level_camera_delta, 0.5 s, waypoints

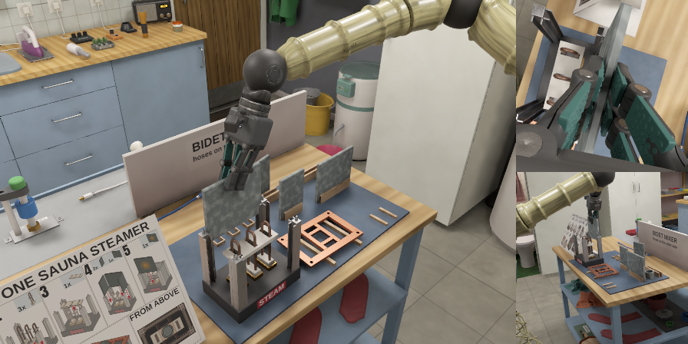R -62 509 756, -31 91 -29, -68 0 73, 9. Camera 788, -1 54 84, 100 2 0

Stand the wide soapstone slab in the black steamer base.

R501561500500501500491
